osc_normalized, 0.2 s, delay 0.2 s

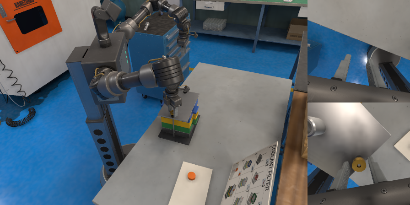R 391 -208 224, 0 0 -100, 53 -85 0, 41. L 499 360 277, 0 0 -100, -35 -94 0, 35. Base. Camera 379 -1093 1041, -8 76 -64, 100 2 -9

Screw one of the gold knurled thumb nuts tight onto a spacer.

[0.000, 0.000, 0.000, 0.001, 0.001, 0.630, 0.26, 0.000, 0.000, 0.000, 0.000, 0.000, 0.000, 0.35, 0.000, 0.000, 0.000]
